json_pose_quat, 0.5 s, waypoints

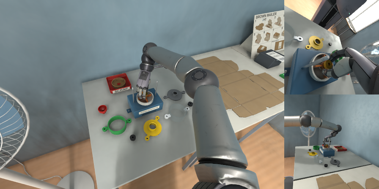R 530 -211 99, 0 0 -100, -72 69 0, 33, tips 12 16 105, 20 62 106, 6 63 106, -8 34 55. Base. Head -22 48. Camera 125 -31 581, 62 -26 -74, -38 -92 0
{"arm": {"position": [0.530, -0.211, 0.099], "rotation": [0.002, -0.391, 0.920, -0.001], "gripper": 0.033, "thumb": [0.012, 0.016, 0.105], "index": [0.020, 0.062, 0.106], "middle": [0.006, 0.063, 0.106], "ring": [-0.008, 0.034, 0.055]}, "base": [0.000, 0.000, 0.000], "head": [-0.390, 0.832]}

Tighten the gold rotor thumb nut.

{"arm": {"position": [0.529, -0.213, 0.099], "rotation": [0.000, -0.401, 0.916, -0.002], "gripper": 0.022, "thumb": [0.012, 0.022, 0.105], "index": [0.020, 0.056, 0.106], "middle": [0.005, 0.057, 0.106]}, "head": [-0.388, 0.832]}
